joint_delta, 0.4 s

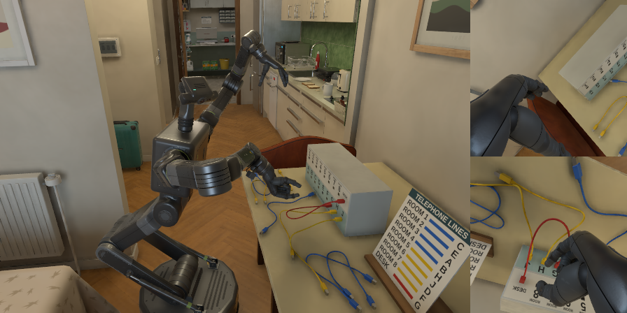R joints 127 47 -110 132 57 -73 -82, 519 -170 968, 99 -4 -13, -12 11 -99, 13, tips 15 27 124, 15 67 125, 6 43 74, -10 40 66, -21 39 60. L joints 155 52 -83 87 101 -112 38, 400 299 1266, 0 0 -100, -100 0 0, 96, tips 15 12 123, 21 -106 124, 4 -106 125, -13 -107 122, -28 -104 102. Torso joints 179. Base. Camera 462 -1211 1557, -15 90 -40, 99 15 -2

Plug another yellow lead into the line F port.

R502496502503502495505501t500500500i500500500m500500500r500500499l499500500 L503505502503501498500500 B489517494
